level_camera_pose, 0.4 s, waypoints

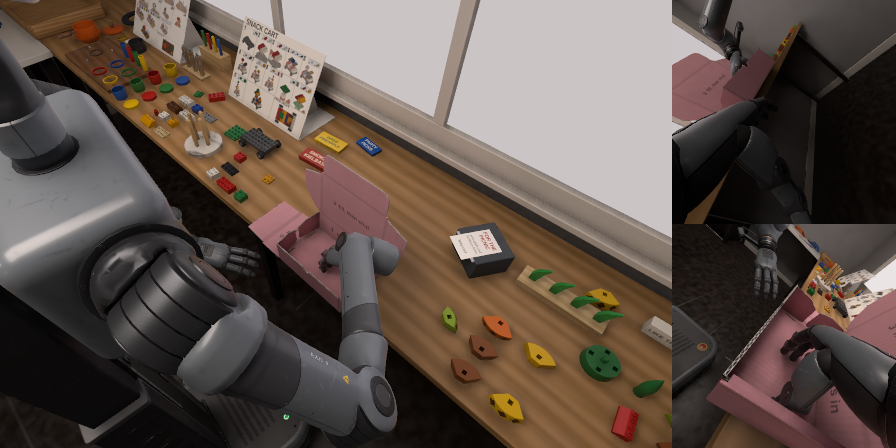R 4 892 523, 1 100 2, -72 -1 69, 75, tips 17 1 123, 28 93 125, 6 93 125, -17 93 121. L -306 984 605, 39 90 18, -90 33 30, 96, tips 17 37 106, 32 -130 106, 6 -131 107, -20 -130 104. Base. Camera 1710, 0 79 62, 100 0 0
R501723381501600502428499569075t500500500i500500500m500500500r500500500 L424746401539590518410533530096t500500500i500500500m500500500r500500500 B500500500

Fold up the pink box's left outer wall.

R501725380501600500428501569078t499498500m500501501 L430747409540590517411533532096
